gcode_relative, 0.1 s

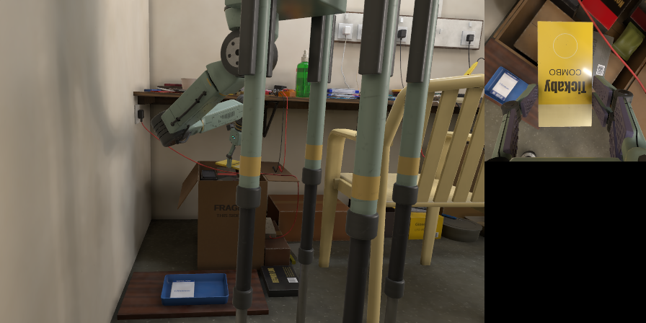R 575 -395 492, 28 -17 -94, -16 -98 13, 77. Camera -339 730 764, 61 -77 -18, -78 -62 3

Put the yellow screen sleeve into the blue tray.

G91 G1 X-9.2 Y14.8 Z-2.1 A-0.2 B-1.6 C-1.3 S67.3
